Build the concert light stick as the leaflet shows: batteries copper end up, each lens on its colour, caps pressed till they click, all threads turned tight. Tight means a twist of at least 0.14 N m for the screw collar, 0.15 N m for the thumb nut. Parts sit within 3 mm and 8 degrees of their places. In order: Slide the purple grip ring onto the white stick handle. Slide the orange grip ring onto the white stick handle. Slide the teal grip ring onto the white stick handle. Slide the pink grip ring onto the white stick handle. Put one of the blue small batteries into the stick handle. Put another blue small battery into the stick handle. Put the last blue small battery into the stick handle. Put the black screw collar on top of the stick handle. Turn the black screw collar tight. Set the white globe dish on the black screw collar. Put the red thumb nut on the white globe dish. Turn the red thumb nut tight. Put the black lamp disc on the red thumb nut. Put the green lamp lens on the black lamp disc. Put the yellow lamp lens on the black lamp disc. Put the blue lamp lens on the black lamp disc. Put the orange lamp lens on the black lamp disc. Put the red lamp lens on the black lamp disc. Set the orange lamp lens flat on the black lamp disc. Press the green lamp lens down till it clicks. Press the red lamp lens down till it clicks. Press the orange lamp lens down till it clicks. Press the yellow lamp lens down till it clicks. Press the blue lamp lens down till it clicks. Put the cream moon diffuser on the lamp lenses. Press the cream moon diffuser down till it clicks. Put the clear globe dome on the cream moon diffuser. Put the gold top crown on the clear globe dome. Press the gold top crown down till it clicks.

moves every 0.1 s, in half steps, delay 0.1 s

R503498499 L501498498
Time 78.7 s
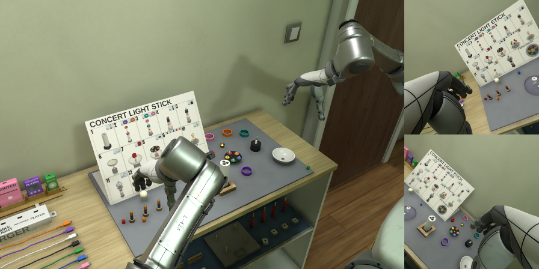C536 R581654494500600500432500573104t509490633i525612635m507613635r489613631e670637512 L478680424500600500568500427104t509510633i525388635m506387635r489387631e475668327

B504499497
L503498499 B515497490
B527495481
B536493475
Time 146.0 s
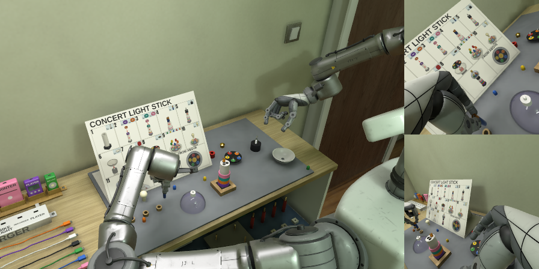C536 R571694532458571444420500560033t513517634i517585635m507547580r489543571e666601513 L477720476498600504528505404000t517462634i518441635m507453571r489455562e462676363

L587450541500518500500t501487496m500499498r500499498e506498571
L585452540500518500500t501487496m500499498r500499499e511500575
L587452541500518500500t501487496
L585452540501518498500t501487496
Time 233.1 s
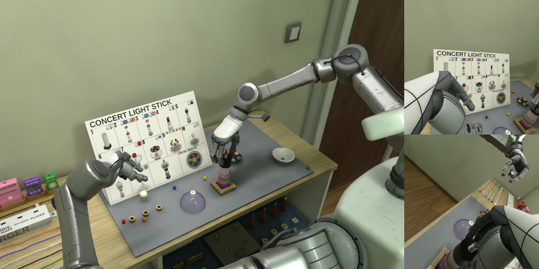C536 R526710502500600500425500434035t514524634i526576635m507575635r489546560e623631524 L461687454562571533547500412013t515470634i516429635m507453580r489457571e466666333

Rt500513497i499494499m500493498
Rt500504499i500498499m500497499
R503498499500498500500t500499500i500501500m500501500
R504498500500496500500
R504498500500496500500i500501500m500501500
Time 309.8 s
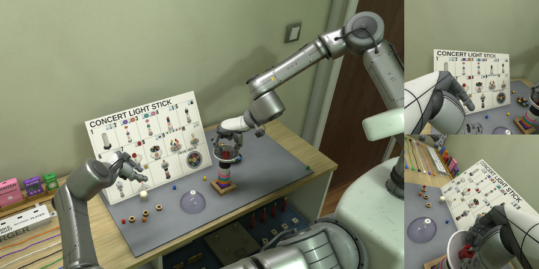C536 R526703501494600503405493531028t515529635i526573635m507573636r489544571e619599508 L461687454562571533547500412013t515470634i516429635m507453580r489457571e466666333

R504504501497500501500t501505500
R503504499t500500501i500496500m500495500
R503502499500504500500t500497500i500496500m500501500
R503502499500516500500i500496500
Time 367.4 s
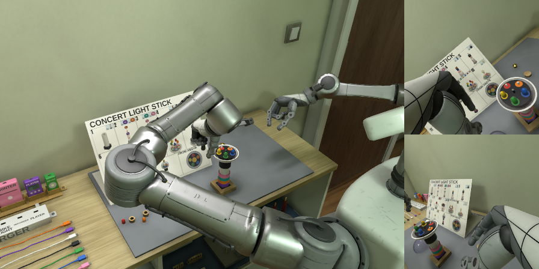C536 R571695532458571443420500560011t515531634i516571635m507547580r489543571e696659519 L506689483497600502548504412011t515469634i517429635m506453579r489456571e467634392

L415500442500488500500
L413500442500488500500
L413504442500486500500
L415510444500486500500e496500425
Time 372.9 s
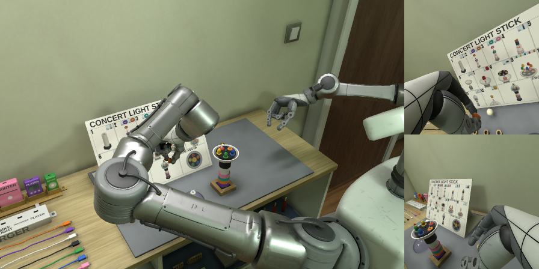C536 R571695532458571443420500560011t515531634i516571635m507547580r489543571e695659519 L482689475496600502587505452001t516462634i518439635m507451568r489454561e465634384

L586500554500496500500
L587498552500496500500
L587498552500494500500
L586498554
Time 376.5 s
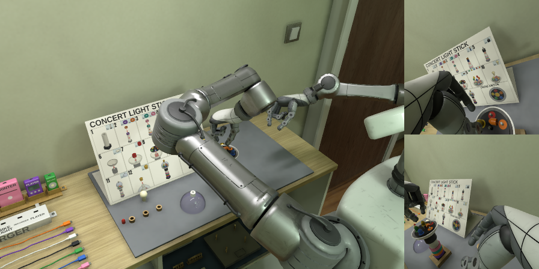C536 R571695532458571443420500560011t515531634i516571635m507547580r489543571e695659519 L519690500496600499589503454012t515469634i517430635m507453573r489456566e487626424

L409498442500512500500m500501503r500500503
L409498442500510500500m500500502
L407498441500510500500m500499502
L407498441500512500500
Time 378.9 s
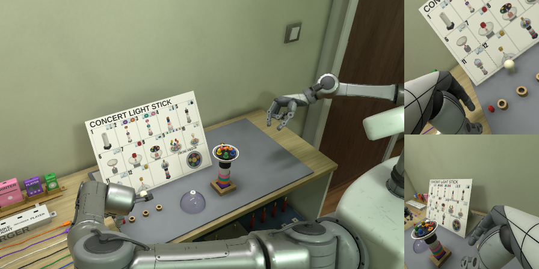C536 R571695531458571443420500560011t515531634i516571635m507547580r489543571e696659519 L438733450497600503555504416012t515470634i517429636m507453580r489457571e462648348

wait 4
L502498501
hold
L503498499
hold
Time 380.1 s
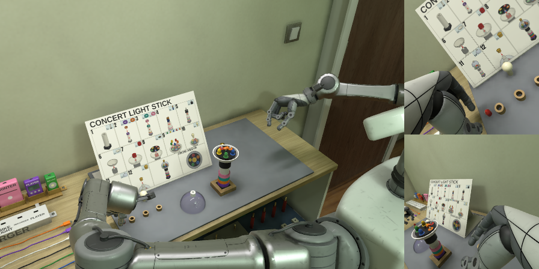C536 R571695531458571443420500560011t515531634i516571635m507547580r489543571e696659519 L440735454497600503555504416012t515470634i517429636m507453580r489457571e462649351

L513530522502500501500
L505528509
L503518499
hold
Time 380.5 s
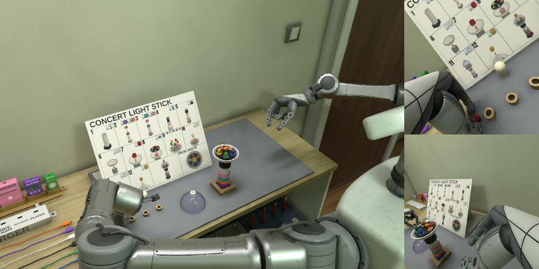C536 R571695531458571443420500560011t515531634i516571635m507547580r489543571e696659519 L442741458497600504555505416012t515470634i517429636m507453580r489457571e461653356

L503500499
hold
hold
Lt501497500i500504500
Lt501495500i500505500
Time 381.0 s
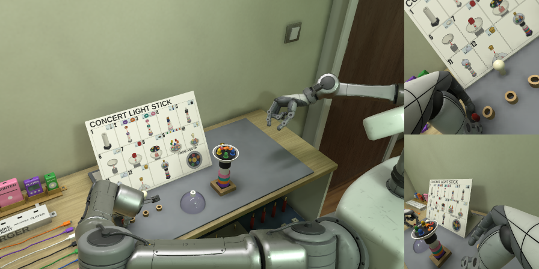C536 R571695531458571443420500560011t515531634i516571635m507547580r489543571e696659519 L442742458497600504555505416012t515470634i517429636m507453580r489457571e461654356

Li500505500
Lt501496500i501506500
Lt501496500i501505500
Li501506500
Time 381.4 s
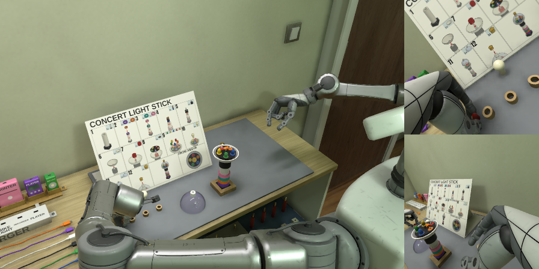C536 R571695531458571443420500560011t515531634i516571635m507547580r489543571e696659519 L442742458497600504555505416003t516464634i517436636m507453580r489457571e461654356

Lt500501500i500502499
Lt500496499i500506498r500500499
Lt501491497i501509497m500500497r500500497
Lt501488496i502510496
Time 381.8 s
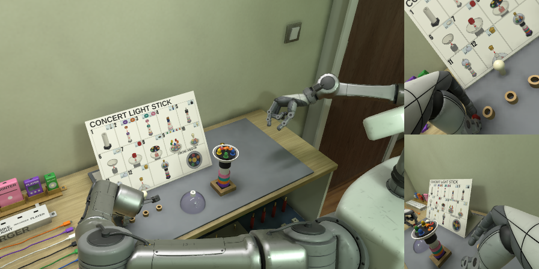C536 R571695531458571443420500560011t515531634i516571635m507547580r489543571e696659519 L442742458497600504555505416002t516464634i517439635m507453580r489457570e461654356

L501486498t501488496m500500496r500500497
L501464498t501488497i502511497m500500497r500500497
L501436498500502500500t501489497m500500497r500500497e502466494
L501414498500504500500t501489497i502511496m500500497r500500497
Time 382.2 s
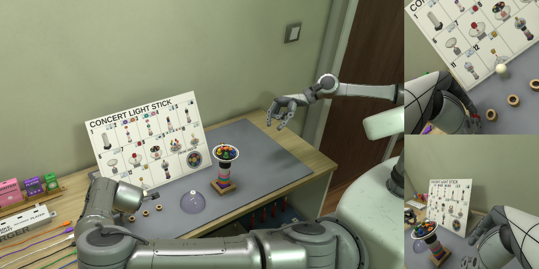C536 R571695531458571443420500560011t515531634i516571635m507547580r489543571e696659519 L442737458497600504554505416000t516462634i518439636m507453575r489457566e461652355

L503400499500506500500t501489497m500500497r500499497
L503398497t501489497i501511496m500500497r500499497
L504396500500504500500
L509398504500506500500t501489496m500500497r500499498
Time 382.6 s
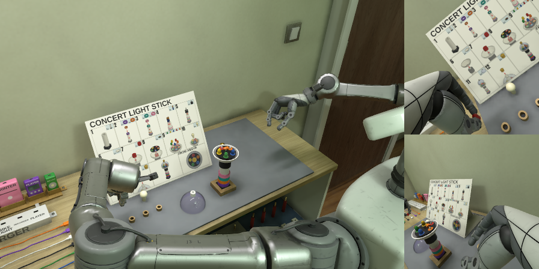C536 R571695531458571443420500560011t515531634i516571635m507547580r489543571e696659519 L442716458497600504552505415000t516462634i518439636m507452571r489456562e462643351

L520402510501508498500
L535408520501508498500
L555424530500506500500t501489497m500499498r499498499
L570444541498506499500e500476543
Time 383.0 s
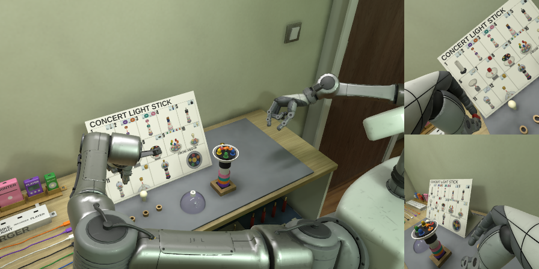C536 R571695531458571443420500560011t515531634i516571635m507547580r489543571e696659519 L448695461498600505547505412000t516462634i517439636m507452569r489455561e464636349

L580464547498506499500e499480551
L588482550500506500500e498490559
L590492551500506500500t501489496e499494566
L588496550500506500500t501489496e502494572
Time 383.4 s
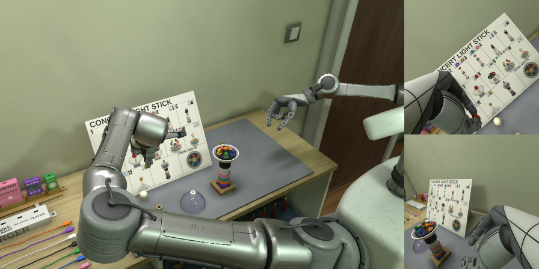C536 R571695531458571443420500560011t515531634i516571635m507547580r489543571e695659519 L465689472498600504543505410001t516463634i517439636m507451567r488453560e464632359

L590498551t501489496
L590498551500504500500t501489497
L590498551500506500500t501489497
L588498550502506501500t501489497
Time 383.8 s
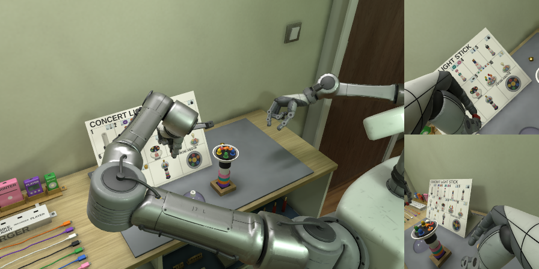C536 R571695531458571443420500560011t515531634i516571635m507547580r489543571e696659519 L484689483498600504540504408001t516463634i517439636m507451567r488453560e464630374

L588498550502504501500t501489497
L588498550501506498500t501489497e526494586
L588498550501506498500t501489497
L588498550502504501500t501489496
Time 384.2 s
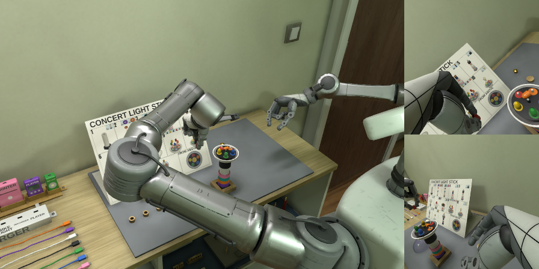C536 R571695532458571443420500560011t515531634i516571635m507547580r489543571e696659519 L503689495498600504536504407001t516463634i517439636m507451567r488453560e468629392

L584502549502504501500t501489496
L579506545500506500500t501489496
L556514531500506500500t501489497
L525528512t501489497
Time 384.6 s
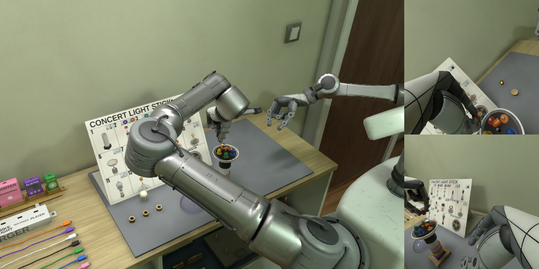C536 R571695532458571443420500560011t515531634i516571635m507547580r489543571e696659519 L521690506498600504533504406001t516463634i517439636m507451567r488453560e476628409

L505528498503504499500t501489497
L498514495t501489497
Lt501489497
Lt501489497
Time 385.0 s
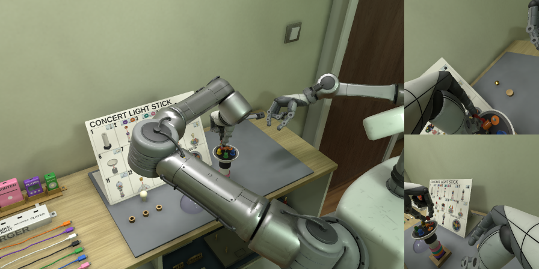C536 R571695531458571443420500560011t515531634i516571635m507547580r489543571e695659519 L522695507498600505531505405001t516463634i517439636m507451567r488453560e477631413

Lt501489497
Lt501489496
L498498495t501489496
L496498494t501489496
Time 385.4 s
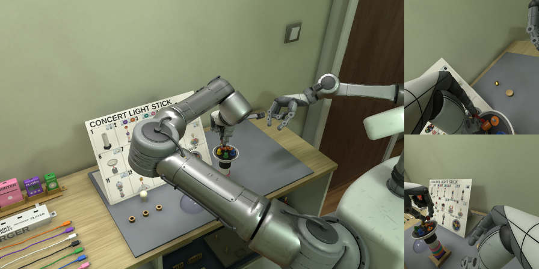C536 R571695532458571443420500560011t515531634i516571635m507547580r489543571e696659519 L523694507498600505531505405001t516463634i517439636m507451567r488453560e477631413

Lt501489497
L500498496t501489497
Lt500489497
Lt501489497
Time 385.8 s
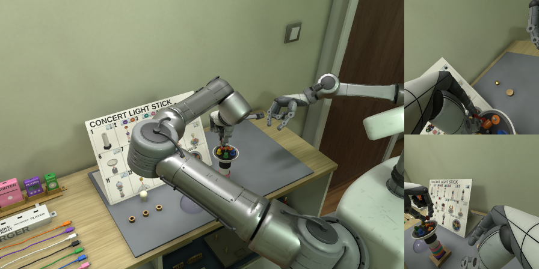C536 R571695532458571443420500560011t515531634i516571635m507547580r489543571e696659519 L522694507498600505531505405001t516463634i517439636m507451567r488453560e477631412

Lt501489497
L498500499t501489497
L500504500501500503500t500489497
L500510500t500489496
L501516498t500489496
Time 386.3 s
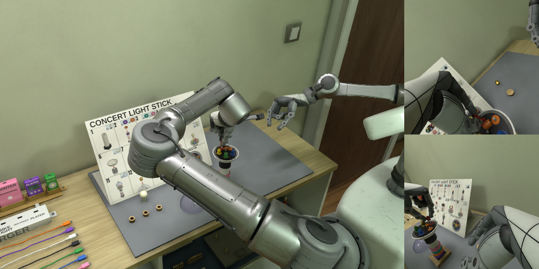C536 R571695532458571443420500560011t515531634i516571635m507547580r489543571e696659519 L522695507497600505531506405001t516463634i517439636m507451567r488453560e477631412

L499518497t500489496
L500514496t500489497
L500506496t500489497
Lt500489497
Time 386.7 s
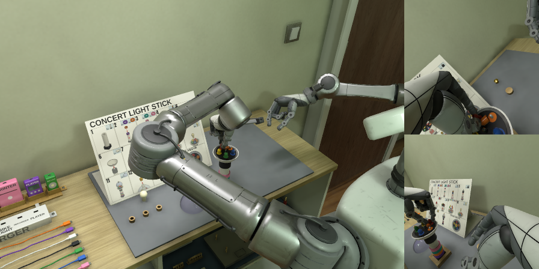C536 R571695532458571443420500560011t515531634i516571635m507547580r489543571e696659519 L522699507497600505531506405001t516463634i517439636m507451567r488453560e477633413

Lt500489497
Lt500489497
L499500497t500491497i501508497
L499500497500502500500t500497499i500503499
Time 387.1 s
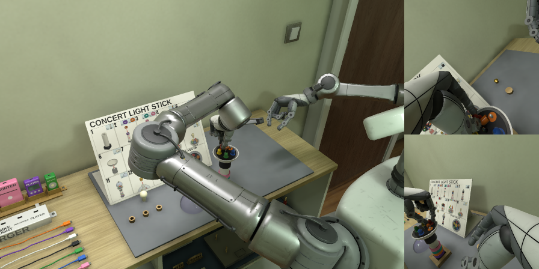C536 R571695532458571443420500560011t515531634i516571635m507547580r489543571e696659519 L522699507497600505531506405001t516463634i517439636m507451567r488453560e477633413

L499498497t500501500i500499500
L499498497500502500500
L501498498500504500500t500501500i500499500
L501496496500504500500t500501500
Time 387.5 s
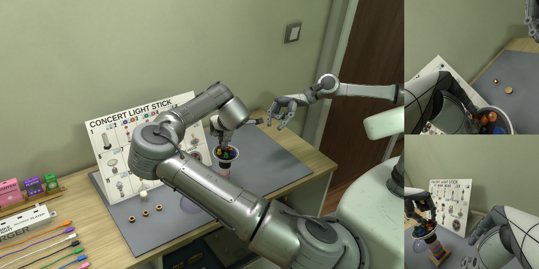C536 R571695532458571443420500560011t515531634i516571635m507547580r489543571e696659519 L522699507497600505529506404003t516464634i517438636m507451567r488453560e477634413

L500492496t500503500i500497500
L493476491501502496500t499507500i499492500m500501503r500502503
L481460484502502490500t499505500m500501505r500501505
L459458467504502480500t500502500m500501508r500501506
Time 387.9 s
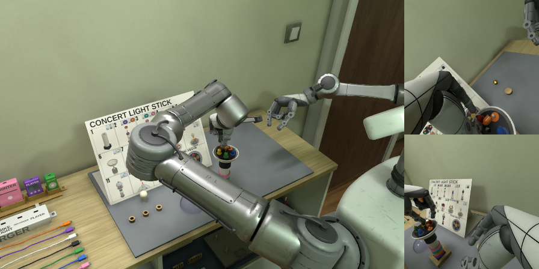C536 R571695532458571443420500560011t515531634i516571635m507547580r489543571e696659519 L521696507499600506527506404011t515469634i517432636m507452569r488454562e476633411

L436466449506502468500t500499500m500501506r501501506
L422478437509504462500m499499504r501501505
L413488431509504462500m499500502r500502504
L412496430507504462500m500500502
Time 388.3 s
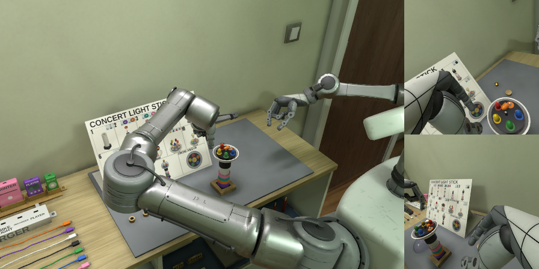C536 R571695531458571443420500560011t515531634i516571635m507547580r489543571e696659519 L508689496522597510526504404012t515469634i516429636m507453576r489455569e466637391

L413500431507504462500m500500502
L412504430507502462500m500500502r500500501
L415506434507502462500m500500502
L432510445505504465500m500500502
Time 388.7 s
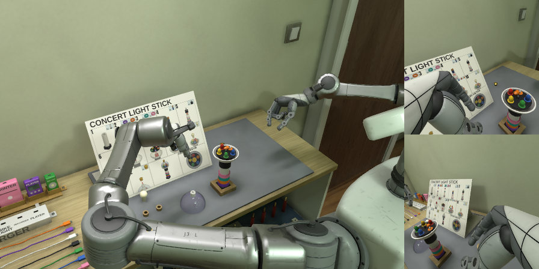C536 R571695531458571443420500560011t515531634i516571635m507547580r489543571e696659519 L491689481547587514525502403012t515469634i516429636m507453579r489457571e461649366

L448514458505504472500e505622472
L461518467503502475500e515664495
L472530478503500477500e523650511
L487528488501502481500e524608520
